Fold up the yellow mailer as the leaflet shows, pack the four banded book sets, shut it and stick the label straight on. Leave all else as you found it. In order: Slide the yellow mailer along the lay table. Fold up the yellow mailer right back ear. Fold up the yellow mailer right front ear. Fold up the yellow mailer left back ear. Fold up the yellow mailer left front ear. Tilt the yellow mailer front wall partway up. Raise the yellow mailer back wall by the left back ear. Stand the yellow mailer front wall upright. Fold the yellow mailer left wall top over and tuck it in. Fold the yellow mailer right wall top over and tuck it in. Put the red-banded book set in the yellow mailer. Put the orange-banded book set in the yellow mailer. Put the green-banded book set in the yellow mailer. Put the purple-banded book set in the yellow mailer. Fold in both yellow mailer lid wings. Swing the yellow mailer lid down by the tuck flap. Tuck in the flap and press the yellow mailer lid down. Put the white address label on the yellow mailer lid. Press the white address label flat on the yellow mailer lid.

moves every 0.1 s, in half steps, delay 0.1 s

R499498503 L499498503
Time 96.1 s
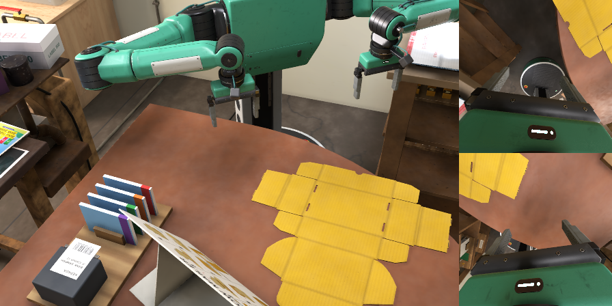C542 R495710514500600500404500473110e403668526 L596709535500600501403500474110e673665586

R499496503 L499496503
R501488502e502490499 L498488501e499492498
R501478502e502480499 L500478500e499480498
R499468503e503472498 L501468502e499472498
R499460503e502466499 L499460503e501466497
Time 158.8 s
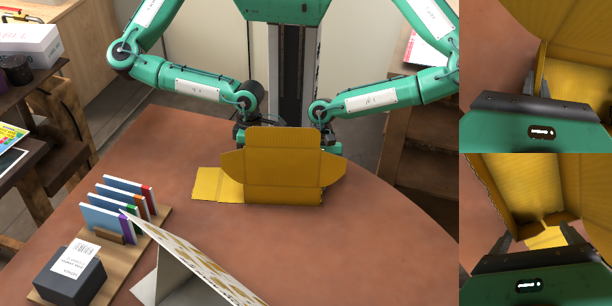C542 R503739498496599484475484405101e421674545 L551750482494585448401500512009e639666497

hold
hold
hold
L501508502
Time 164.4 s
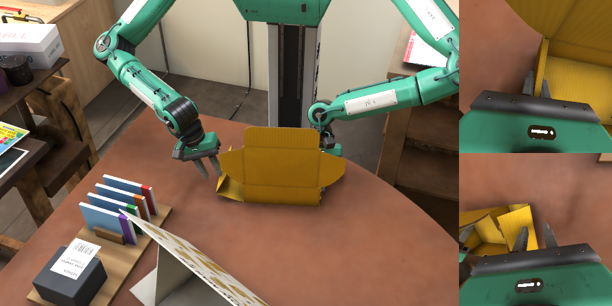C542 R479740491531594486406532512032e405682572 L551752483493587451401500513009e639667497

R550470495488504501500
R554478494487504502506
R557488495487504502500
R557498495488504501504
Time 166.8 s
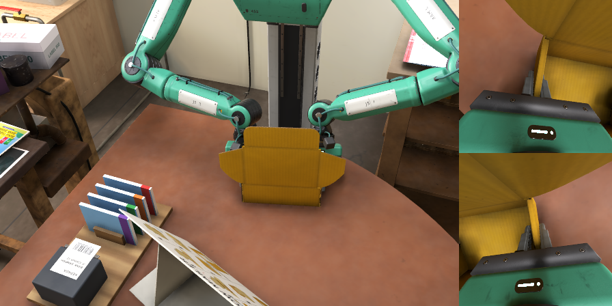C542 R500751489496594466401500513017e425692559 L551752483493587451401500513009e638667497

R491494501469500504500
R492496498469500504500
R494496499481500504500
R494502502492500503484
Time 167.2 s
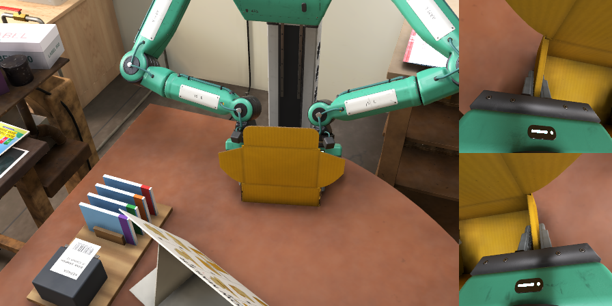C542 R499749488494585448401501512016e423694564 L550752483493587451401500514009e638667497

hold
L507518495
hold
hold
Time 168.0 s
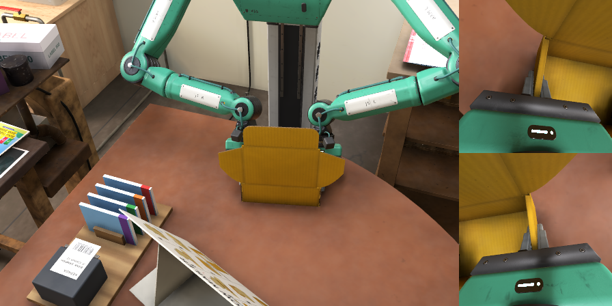C542 R499750488492584447401499514009e423694564 L550752483493587451401500514009e638667497

hold
hold
hold
R499510503
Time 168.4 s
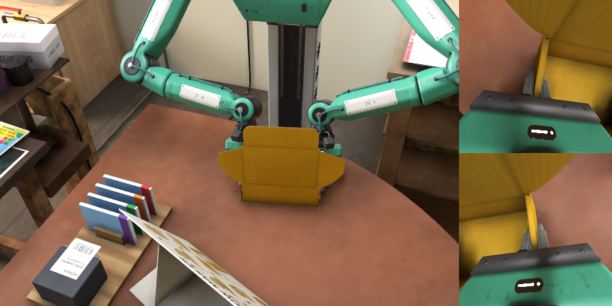C542 R499750488492584447401499514008e423694564 L550752483493587451401500514009e638667497

R499518503
R499526503
R499536503
R499542503
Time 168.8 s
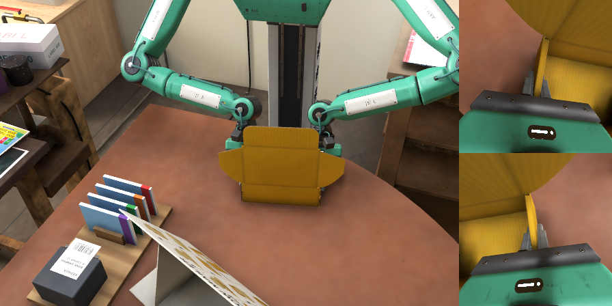C542 R499750488492584447401499514009e423694565 L550752483493587451401500514009e638667497

R499546503e500508507
R499544503499496498500
R499542503499496498510
R499538503497496499505
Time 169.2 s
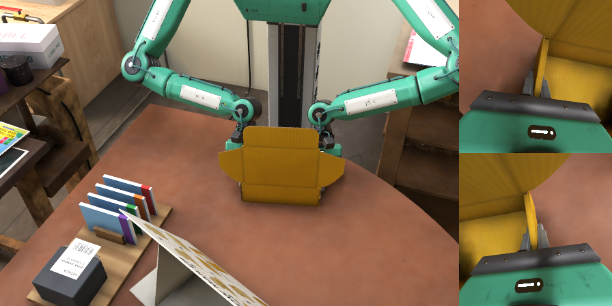C542 R499751488492585447401500515009e423694564 L550752483493587451401500514009e638667497

hold
hold
hold
R496532498489498502500
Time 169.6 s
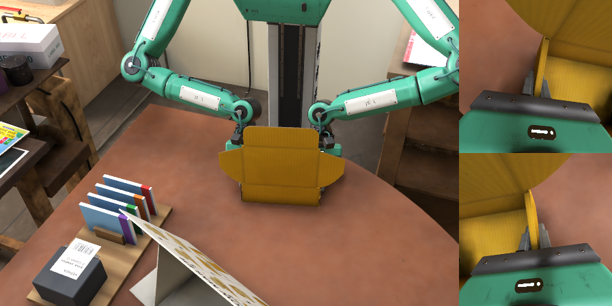C542 R499751489494586450401500513014e423694564 L550752483493587451401500514009e638667497

hold
hold
R494516499489500502485 L504508495487498499500e494508502
R494500499 L499500496487500499500e494504499
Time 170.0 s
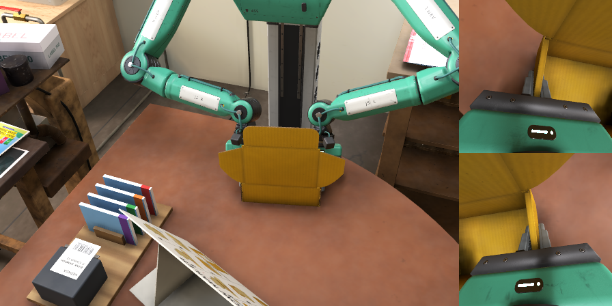C542 R499751489494587451401500513012e423694564 L550752483493587451401500514009e638667497

R498498497 L499498496
R499498496 L499496496488500501500
R499490498 L499490496
R498484497 L498484494
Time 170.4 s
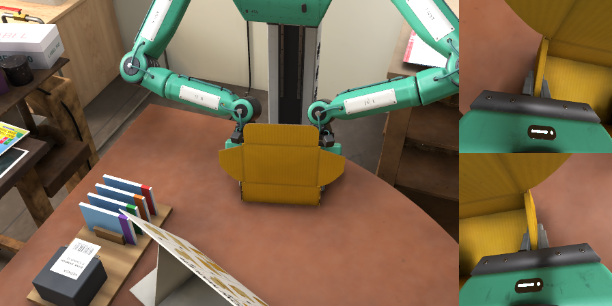C542 R499751489493585448401500513009e423694564 L550751483493585448401500514009e638667497

R496486491 L496486488497502499500
R493492483499500498500 L491492477
R485498467500502500500 L483498458499504498500
R478500454500502500500 L477500443499504498500e478486481
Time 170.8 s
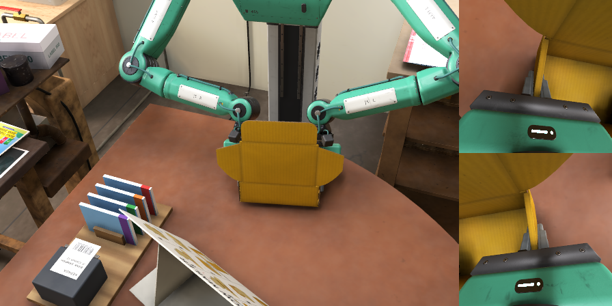C542 R497749485492584446401500515009e422694564 L549749479492584447401500515009e638666496

R474500445500504500500 L472500432500506500500e472484478
R472498442500504500500e503482473 L469500427498506501500e471486479
R471498444500504500500e503482473 L470498431498504501500e469490480
R475496449500504500500e506486477 L474496438499504498500
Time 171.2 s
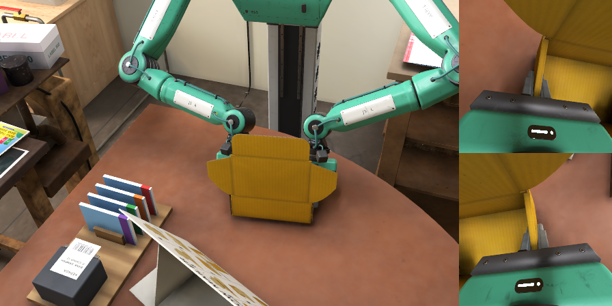C542 R491749473489584446402500519009e424691560 L542749464489584447402500520009e633663492

R481498462e506490484 L480498453499502498500
R487498475500500500500 L487500467
R493508490 L495510486498500501500
R500516500 L501516497
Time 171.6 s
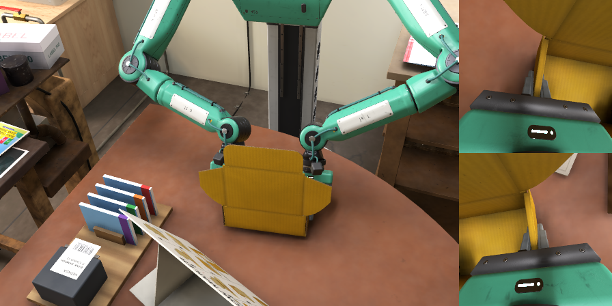C542 R487749465488584447402500522009e425689556 L538749454488584448403500523009e628661489

R501512504 L501514502499500498500
hold
R501508504
hold
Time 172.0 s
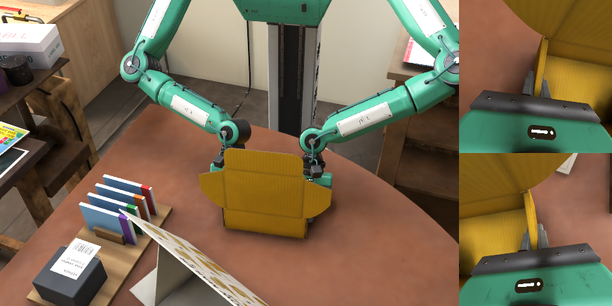C542 R488750465488585448402500522009e426689555 L538751454488585449403500523009e627662489

R501506504497498499515 L501504502496500501515
R501496504 L501494502
R500484507497498499506 L502484503496500501522
R503462515 L501474509
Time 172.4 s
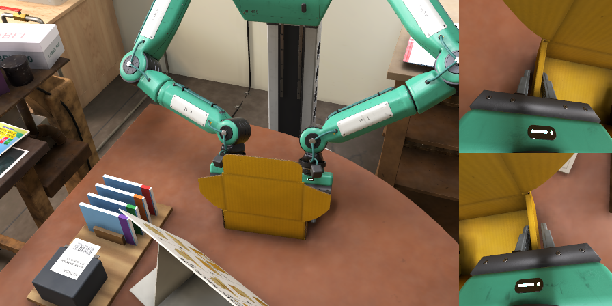C542 R488750465489585448402500521025e425689556 L538750454488585448403500523032e628661489

R508442533 L504466519
R511420548e473480504 L506456530
R507404553501496502500e467470498 L508450533
R498392540509476506500e459450487 L508446533
